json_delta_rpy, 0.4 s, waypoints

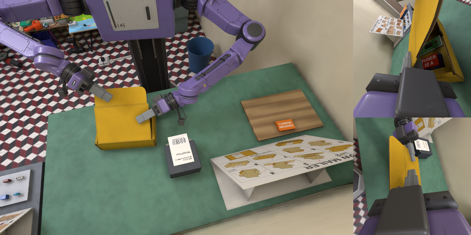R 475 -92 203, 37 73 -57, 81 5 59, 0. L 526 9 117, 33 -90 -28, -54 6 -84, 9. Camera 873 140 779, -46 1 -89, 6 100 -2

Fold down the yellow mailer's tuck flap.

{"right": {"position": {"x": -31.9, "y": 46.3, "z": -20.5}, "rotation": {"roll": -4.8, "pitch": 6.1, "yaw": -6.5}}, "left": {"position": {"x": 0.4, "y": 0.6, "z": -1.5}, "rotation": {"roll": -0.1, "pitch": 0.4, "yaw": 0.0}, "grip": 0.00}}
